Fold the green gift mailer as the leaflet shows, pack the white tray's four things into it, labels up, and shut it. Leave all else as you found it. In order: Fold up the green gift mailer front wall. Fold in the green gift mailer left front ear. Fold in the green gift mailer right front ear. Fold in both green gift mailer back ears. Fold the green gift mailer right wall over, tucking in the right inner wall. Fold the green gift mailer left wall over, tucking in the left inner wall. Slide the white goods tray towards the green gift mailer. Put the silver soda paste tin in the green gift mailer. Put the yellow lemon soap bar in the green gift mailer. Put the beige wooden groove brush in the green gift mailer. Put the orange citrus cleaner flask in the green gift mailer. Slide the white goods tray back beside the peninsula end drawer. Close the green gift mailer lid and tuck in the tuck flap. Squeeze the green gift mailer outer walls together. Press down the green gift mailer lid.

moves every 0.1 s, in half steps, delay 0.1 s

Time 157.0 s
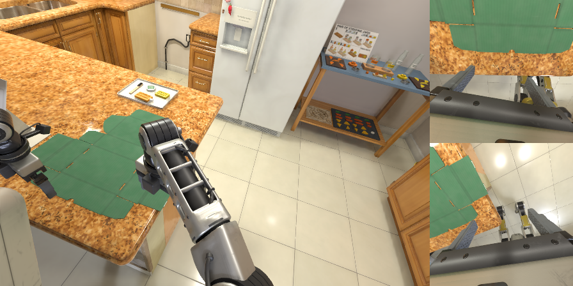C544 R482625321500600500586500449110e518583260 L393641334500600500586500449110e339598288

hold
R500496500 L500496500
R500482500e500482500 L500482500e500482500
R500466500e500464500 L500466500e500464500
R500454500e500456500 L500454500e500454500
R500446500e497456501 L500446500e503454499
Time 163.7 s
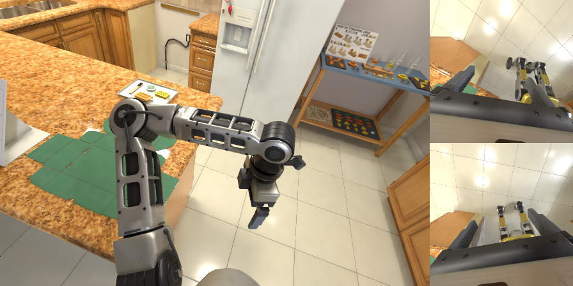C544 R579602240500600500509500400110e546560173 L536618319500600500509500400110e467576336

B567505580
B568505582
B570505584
B571506585
B571506586
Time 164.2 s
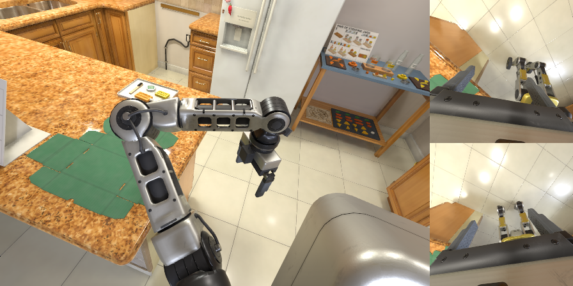C544 R603602277500600500539500408110e592560203 L539618341500600500539500408110e468576336

B571506586
L497500501 B571505585
B570505584
B568505582
B567505580
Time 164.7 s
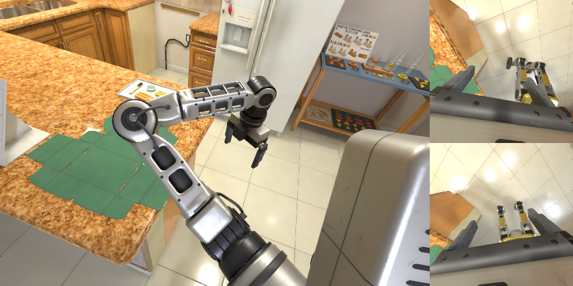C544 R615602323500600500566500425110e628560249 L534618363500600500566500425110e468576336

B565505578
B562504575
B559504571
B556503567
L500500500 B552503562
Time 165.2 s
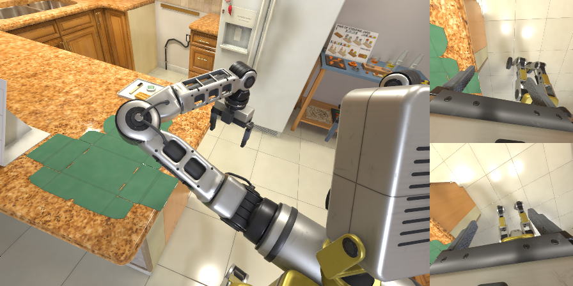C544 R613602364500600500584500446110e646560298 L524618380500600500584500446110e468576335

B548503558
B543502553
B539501547
R501498498 B534501541
B529501535
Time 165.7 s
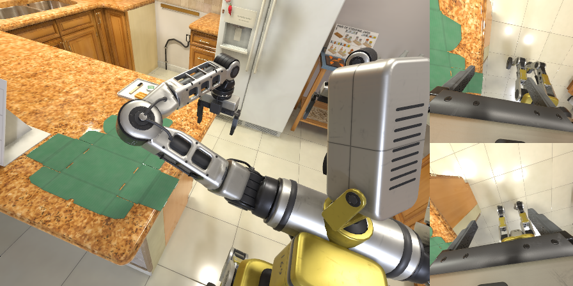C544 R605602392500600500593500464110e650560336 L514618390500600500593500464110e469576335

L500500500 B524501529
R501500498 B519500522
B513500515
L502500501 B507500509
B503500504
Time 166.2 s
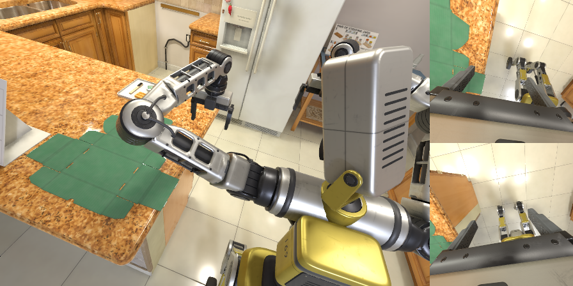C544 R600602404500600500596500473110e650560354 L510618394500600500596500473110e469575336

B502500505
B504500511
R500500500 L500500500 B506500519
B509500526
L498500499 B511500533
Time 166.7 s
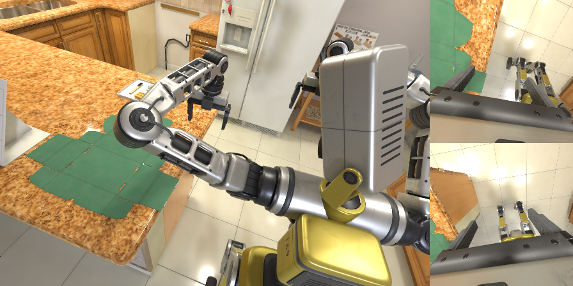C544 R596602407500600500597500477110e649560358 L507618393500600500597500477110e468575334

B513501539
B514501545
R497500501 B516501550
B518501556
L500500500 B520501561
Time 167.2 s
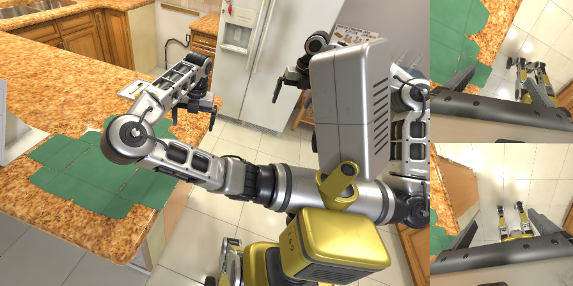C544 R580601415500600500600500493110e641560374 L494618386500600500600500493110e467576322

B522501566
B523501570
B524502574
L499500497 B525502578
R498500499 B526502580
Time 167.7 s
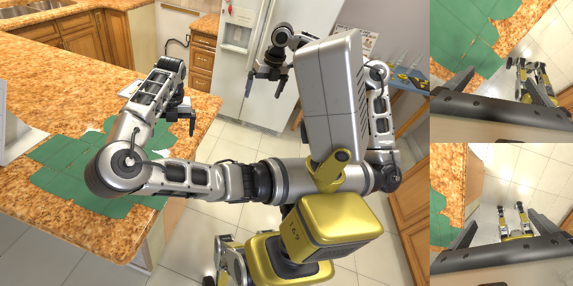C544 R554602422500600500598500519110e623560398 L478618372500600500598500519110e468576304

B527502582
B527502584
B527502585
B527502585
B528502585
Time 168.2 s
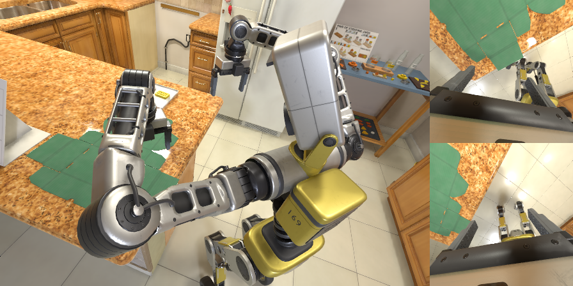C544 R521602421500600500588500548110e595560420 L464618351500600500588500548110e475576283

B528502585
B527502583
B526502581
B526502579
B525502577
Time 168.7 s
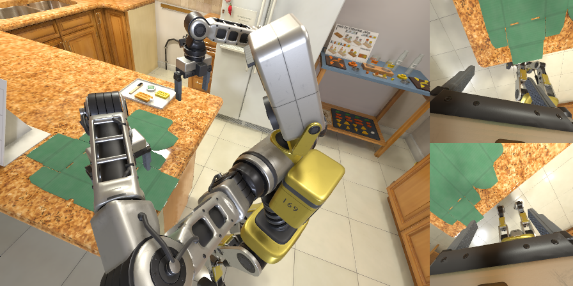C544 R489602411500600500568500573110e560560432 L458618326500600500568500573110e489576265

B523502573
L500500500 B522501569
B521501564
B519501559
B518501554
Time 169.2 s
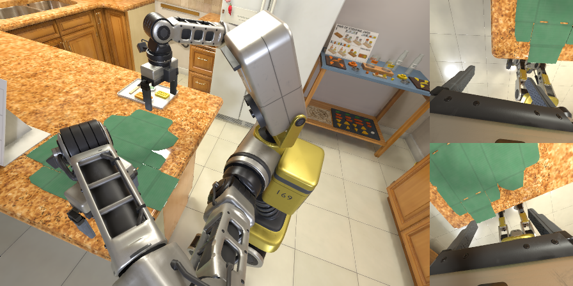C544 R467602395500600500547500588110e529560433 L458618305500600500547500588110e505576253

L500500500 B516501549
B514501543
B511500536
R502500501 B509500529
B508500523
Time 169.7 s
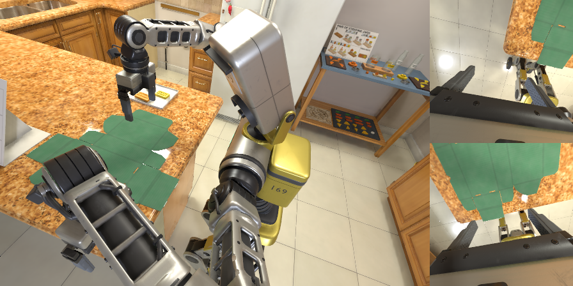C544 R455602382500600500532500595110e509560430 L461618292500600500532500595110e516576248

B506500517
R499500502 L497500501 B503500510
hold
hold
hold
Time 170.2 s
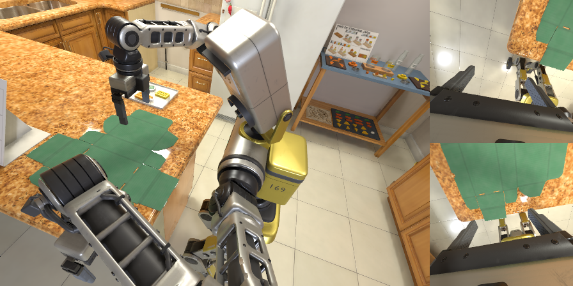C544 R453602378500600500528500596110e503560428 L462618288500600500528500596110e520575247

hold
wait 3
L495502501501502503500
L486506503503504507500
L478508505504506509500e495506497
L470510507505506510500e495506497
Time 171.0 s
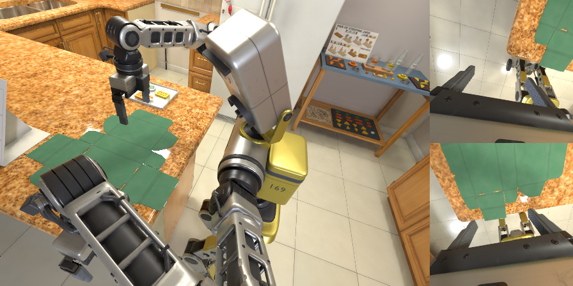C544 R453602378500600500528500596110e503560428 L460619289497600501530500595110e519576247

L463512508507508516500e493510496
L454516510509512520500e493516493
L448516513510514522500e491518492
L441514516509516527500e488520493
L435512519509518531500e487524490
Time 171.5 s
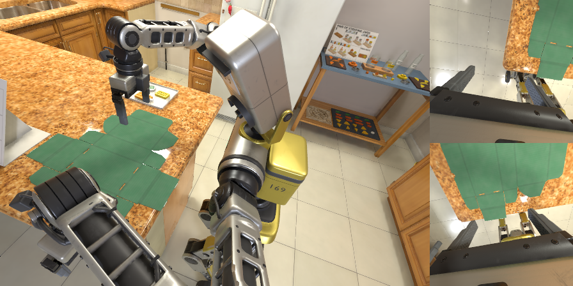C544 R453602378500600500528500596110e503560428 L448622292481598510540499592110e517579245

L431512521510520534500e486524492
L427510523509522538500e486526492
L424506529508524540500e486530489
L422500532508526545500e482532491
L422494536506530548500e482534491
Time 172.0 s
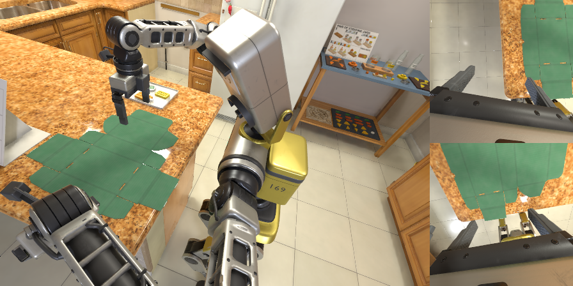C544 R453602378500600500528500596110e503560428 L429625298454585524557508582110e513586243

L426488541505532553500e481536493
L431482547503532556500e481536493
L437476550503532560500
L442466549500534566500
L444452546494534576500
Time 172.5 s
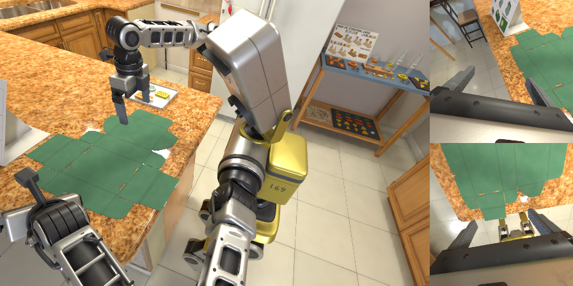C544 R453602378500600500528500596110e503560428 L410621310428553545567538564110e507596241

L447440538482534587500e475552499
L452432529471530594500e470556503
L461432525463524599500
L474438531456518599500
L488446542451516599500
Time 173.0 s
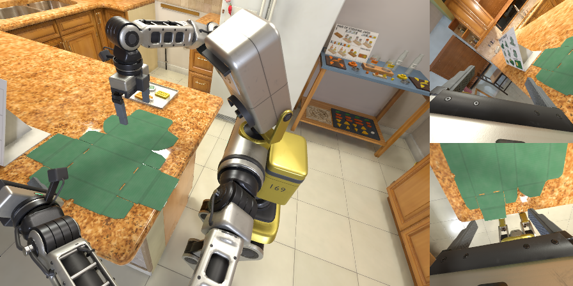C544 R453602378500600500528500596110e503560428 L398605319421501561525592531110e500610242

L501452557449518600500
L515464572446518600500e448526527
L530480586446520600500e450522528
L542498593446522600500e447518533
L552514599445524602500e449512534
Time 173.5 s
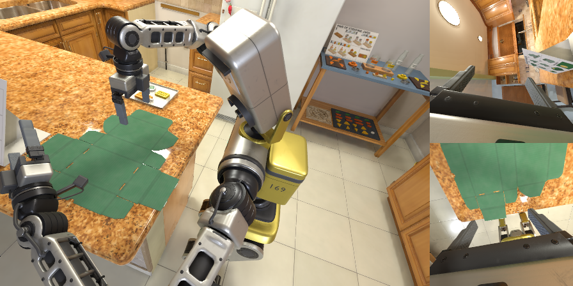C544 R453602378500600500528500596110e503560428 L402595338449472581438578489110e488620248

L558530601445526602500e449506537
L563546597446530600500e451498538
L564564588448534597500e453488539
L560578574449538595500e454480540
L553586558448542593500e454478545
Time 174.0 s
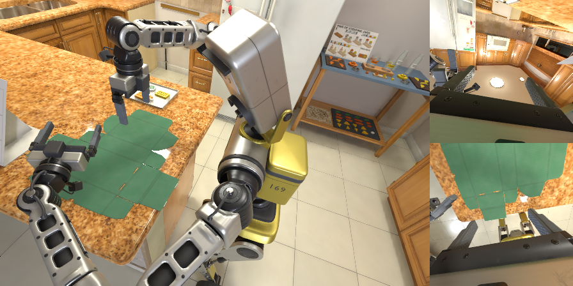C544 R453602378500600500528500596110e503560428 L418607363496491600401489495110e474620258

L544594543449544588500e461476542
L532596524450546582500e462468543
L519594507450548575500e469466540
L506588490448548569500e474464538
L494580475450546563500e478460536
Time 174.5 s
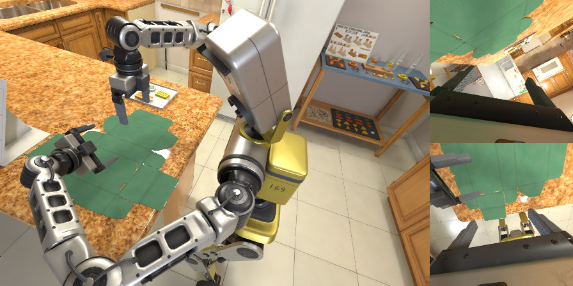C544 R453602378500600500528500596110e503560428 L427632370524546586445434551110e464613270

L485568463452544555500e482460533
L478554456452542548500
L471540452453538542500
L467528450457534537500
L467518447460530532500e492468525
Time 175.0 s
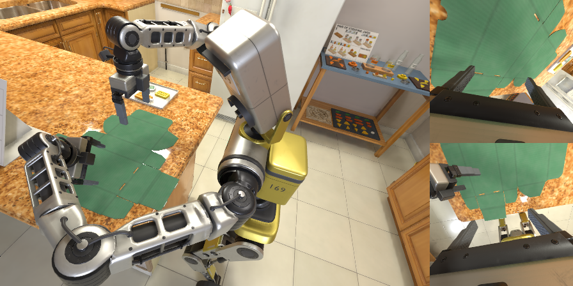C544 R453602378500600500528500596110e503560428 L421647359519587546502453588110e459604279

L467510450463526526500e496464521
L470502456466522521500
L475498461471518517500
L478496468477514514500
L484494476482510510500
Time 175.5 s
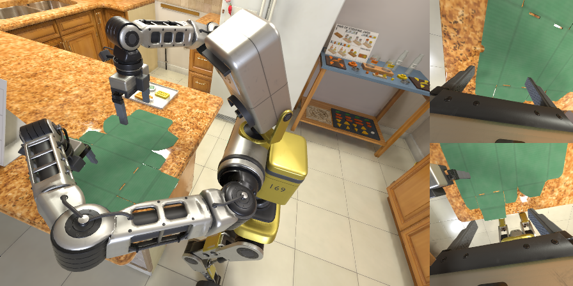C544 R453602378500600500528500596110e503560428 L413649347506599514529485595110e457596284

L491496485488506504500
L494496491493504503500
hold
hold
hold
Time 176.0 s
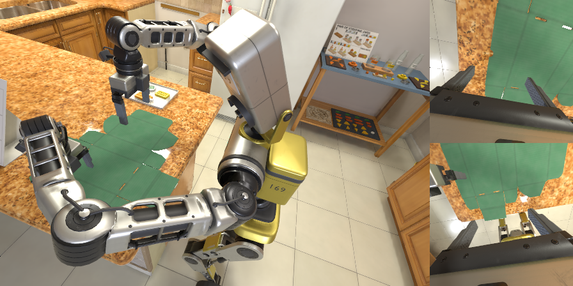C544 R453602378500600500528500596110e503560428 L411648344502600506534493594110e457595286

hold
R498500499
R495502497499498502500
R491504495497496505500
R488506493496494507500
R483508490495492509500
R478510486494490510500e502500504
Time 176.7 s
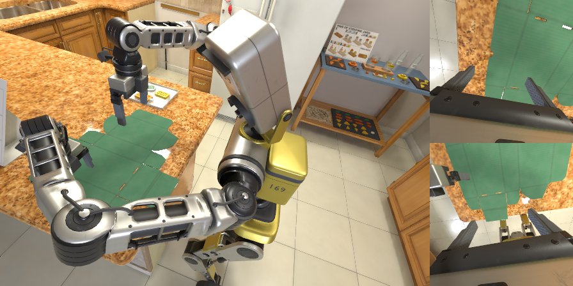C544 R451602377497600498526502597110e503561429 L411648344502600506533493594110e457595286

R473510486492488514500e503496502
R470508484491484515500e501500505
R468508480491482518500e499504506
R464510478490482520500e499504506
R462510474489480522500e499504506
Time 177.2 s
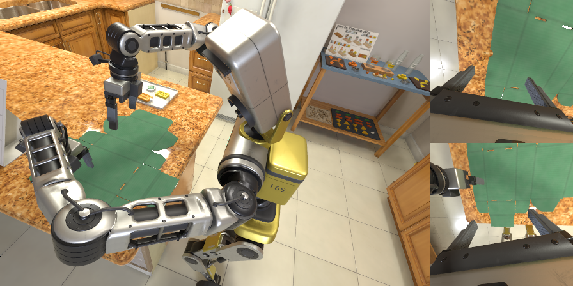C544 R444605373485598490512512599110e502561429 L411648344502600506533493594110e457594286

R457508474489476526500e498504508
R457506471490474529500e498504508
R456502468490474531500e498504508
R456498468489472533500e498504508
R455496466490470536500e498506511
